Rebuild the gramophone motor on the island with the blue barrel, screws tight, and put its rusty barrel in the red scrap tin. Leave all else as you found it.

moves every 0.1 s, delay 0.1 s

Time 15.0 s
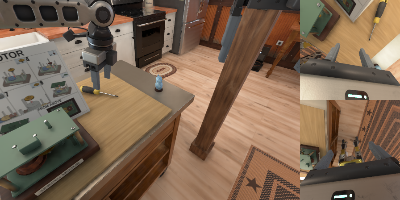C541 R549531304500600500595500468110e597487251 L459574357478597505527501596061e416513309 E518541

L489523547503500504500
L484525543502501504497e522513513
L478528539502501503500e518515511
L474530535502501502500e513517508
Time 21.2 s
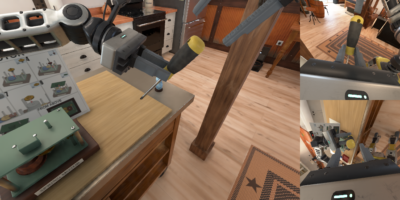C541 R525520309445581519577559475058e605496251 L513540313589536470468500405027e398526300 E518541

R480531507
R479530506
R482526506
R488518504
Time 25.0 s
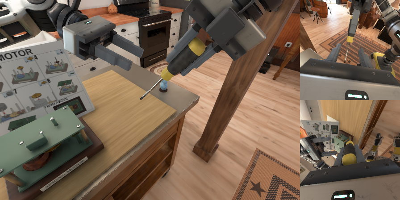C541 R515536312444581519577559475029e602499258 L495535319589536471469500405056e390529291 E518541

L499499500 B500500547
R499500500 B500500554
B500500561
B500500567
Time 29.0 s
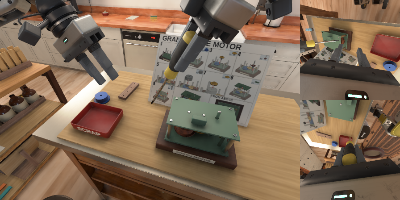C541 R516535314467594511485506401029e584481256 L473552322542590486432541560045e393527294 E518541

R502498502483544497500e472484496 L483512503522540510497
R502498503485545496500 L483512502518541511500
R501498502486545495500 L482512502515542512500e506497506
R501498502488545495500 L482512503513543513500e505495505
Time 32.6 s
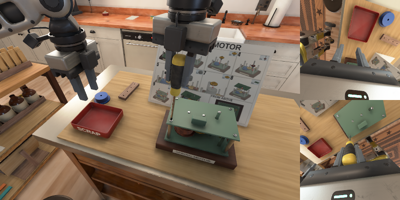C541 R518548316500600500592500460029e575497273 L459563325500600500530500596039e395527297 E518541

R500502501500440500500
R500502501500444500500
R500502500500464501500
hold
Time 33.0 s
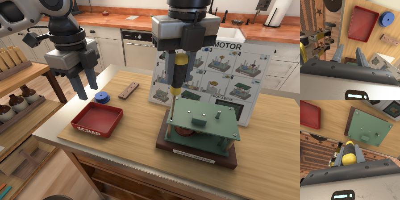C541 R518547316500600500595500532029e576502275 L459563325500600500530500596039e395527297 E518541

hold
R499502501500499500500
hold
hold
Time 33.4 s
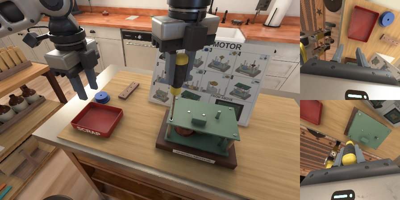C541 R518547316500600499594500535029e576502275 L459563325500600500530500596039e395527297 E518541

R500498500
R500494500501504501500
R500494500501525500500e499489495
R500497500500547500500e497486494
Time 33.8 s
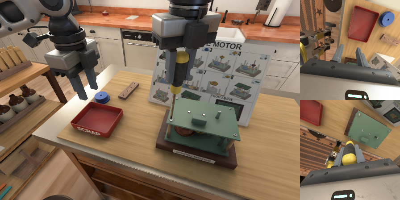C541 R518546316500600500599500511029e576500274 L459563325500600500530500596039e395527297 E518541

R499499500500558500500
R500500500500560500500
R500500500500560500500e496487493
R500499500500560501500
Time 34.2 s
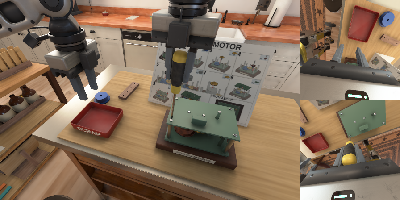C541 R517546316500600500571500430029e574495272 L459563325500600500530500596039e395527297 E518541

R500499500500560500500
R501500500500560500500e494486492
R500500500500560500500
R500500500500560500500
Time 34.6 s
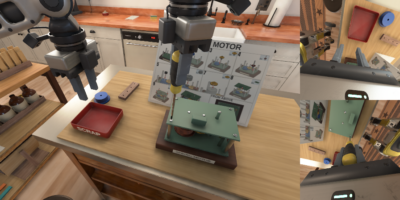C541 R518546316500600500501500400029e572489269 L459563325500600500530500596039e395527297 E518541

R500500500500560500500e491486491
R500500500500560500500
R500499499500560500500
R500500500500560500500e487486489
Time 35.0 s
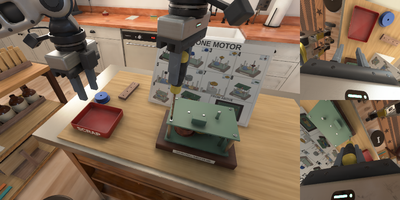C541 R518546316500600500422499437029e568484265 L459563325500600500530500596039e395527297 E518541

R500500500500560500500
R499499500500560499500
R500500500500560499500
R500500500501560500500
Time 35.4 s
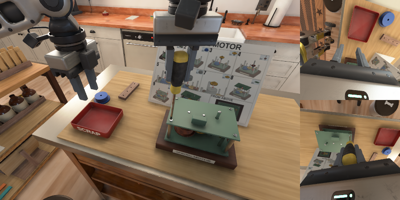C541 R518546316500600500402500521029e561478261 L459563325500600500530500596039e395527297 E518541

R500500500500560500500e488492492
R500499500500560500500e494497497
R500500500500560500500e499500500
R501501500500556500500e500500500
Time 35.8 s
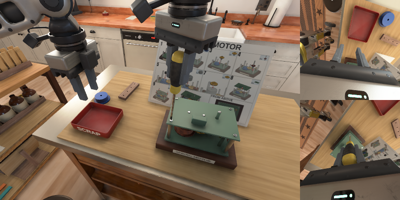C541 R517546316500600500465500594029e558476259 L459563325500600500530500596039e395527297 E518541

R501504500500535500500e502502502
R500507500500509500500e505504505
R500505500500478500500
R499503500500453500500
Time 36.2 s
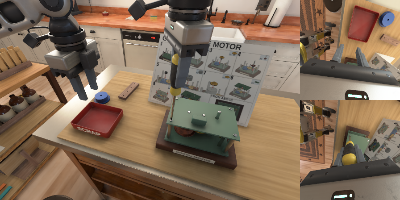C541 R518548317500600500463500593029e560478260 L459563325500600500530500596039e395527297 E518541

R500503500499441500500
R500503500499439501500
R500503500499439501500
R500503500500438500500
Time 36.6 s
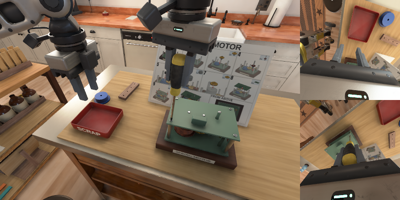C541 R517548317500600500404500529029e567483265 L459563325500600500530500596039e395527297 E518541

R500503500500438500500e511513509
R500503500499439500500
R500503500499439500500
R501503500499439501500
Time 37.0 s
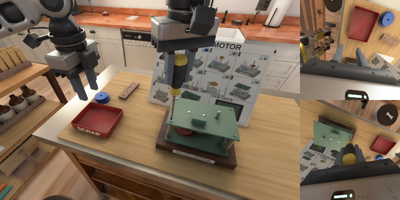C541 R517548316501600500412501453029e571489269 L459563325500600500530500596039e395527297 E518541

R501503500499438501500
R500503500500438500500e507513507
R500503500500439500500
R500503500500439500500e504509504
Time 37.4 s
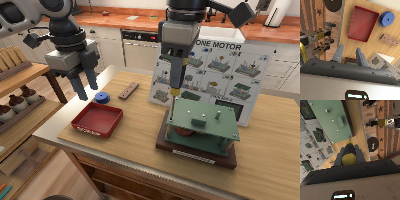C541 R517548316500600500481500402029e574495272 L459563325500600500530500596039e395527297 E518541

R501503501500439500500
R500503501500438500500
R500503501500438500500e503512506
R500503501500439500500
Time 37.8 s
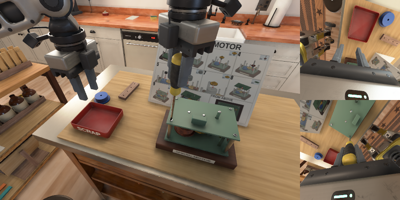C541 R517547316500600500573500432029e575499274 L459563325500600500530500596039e395527297 E518541

R500503501500439500500
R500503501500439500500
R500503501500438500500
R500502500500442500500e502508503
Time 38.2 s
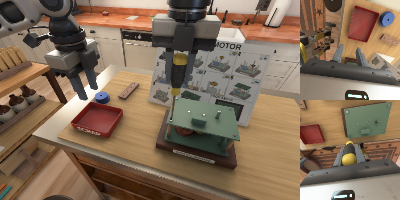C541 R518547316500600500599500514029e576504277 L459563325500600500530500596039e395527297 E518541

R500498500500463500500
R500494500500490500500
R500494500500522500500
R500497500500547500500
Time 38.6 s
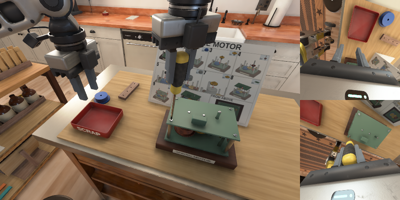C541 R518546316500600500598500520029e576504276 L459563325500600500530500596039e395527297 E518541

R500500500500558500500
R500500500500560500500e499488494
R500500500501560500500
R500499500501560500500
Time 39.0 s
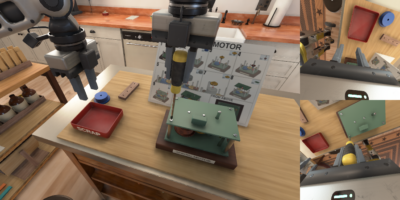C541 R518546316500600500578500438029e575499274 L459563325500600500530500596039e395527297 E518541

R500500500500560501500
R500500500500560501500e496487494
R500500500500560500500
R499499500500560500500
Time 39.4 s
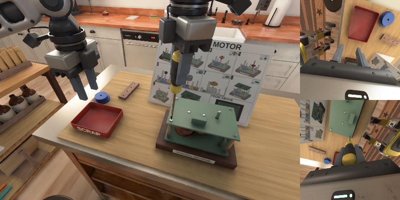C541 R518546316500600500501500400029e574494271 L459563325500600500530500596039e395527297 E518541

R500499500500560500500
R500500500500560500500
R500500500500560500500
R500500500500560500500
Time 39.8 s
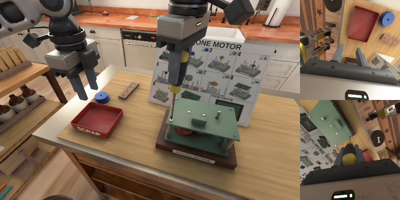C541 R517546316500600500422500437029e572489269 L459563325500600500530500596039e395527297 E518541

R500499500500560500500
R500500500500560500500
R500500500500560500500
R500500500500560500500e487485489
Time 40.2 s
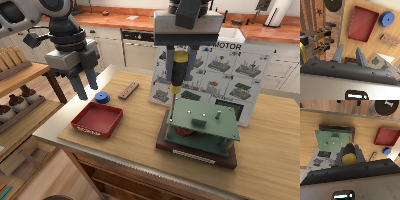C541 R518546316500600500402500521029e568484266 L459563325500600500530500596039e395527297 E518541

R500500500500560500500
R500499500500560499500
R500500500500560500500
R500500500500556500500
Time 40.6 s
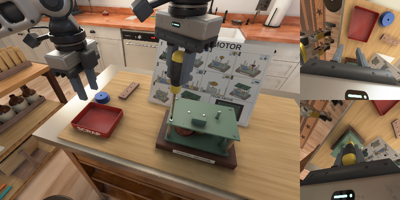C541 R518546317500600500465500594029e562479261 L459563325500600500530500596039e395527297 E518541

R500500499500535500500
R500499500500513500500
hold
hold
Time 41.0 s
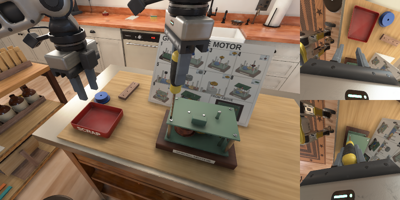C541 R518546316500600500486500599029e560477259 L459563325500600500530500596039e395527297 E518541

R500504500
R500507500500496500500
R500506500500476500500
R500503500500453500500e511508508
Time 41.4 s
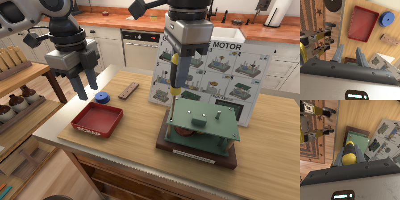C541 R518547317500600500462500593029e561478261 L459563325500600500530500596039e395527297 E518541

R500503500500441500500
R500503500500439500500
R500503500500439500500
R501503501499439500500
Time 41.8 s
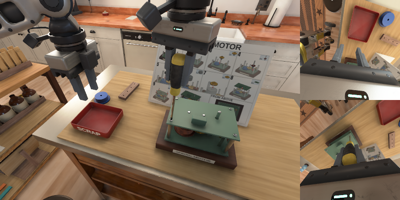C541 R517547316501600500404501529029e567483265 L459563325500600500530500596039e395527297 E518541

R501503501499439501500e512514509
R501503500500439501500
R500503500500439500500
R500503500500439500500
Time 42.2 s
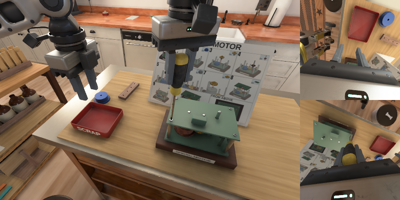C541 R517547316500600500412500453029e571489269 L459563325500600500530500596039e395527297 E518541

R500503501500439500500
R500503501500439500500
R501503501500439500500e506513507
R501503501500439501500
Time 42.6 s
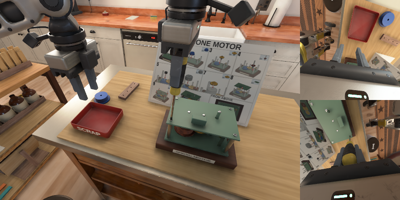C541 R517547316501600500482500402029e574495272 L459563325500600500530500596039e395527297 E518541

R501503501500439501500
R500503501500439500500
R500503501500439500500e503511505
R500503500500439500500
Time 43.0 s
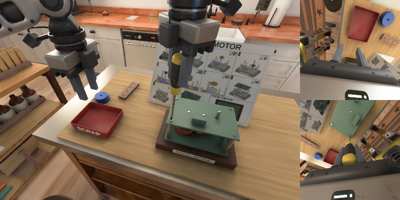C541 R518547316500600500565500424029e576500275 L459563325500600500530500596039e395527297 E518541

R500503500500439500500
R500503501500439500500
R500503501500439500500
R500502501500443500500
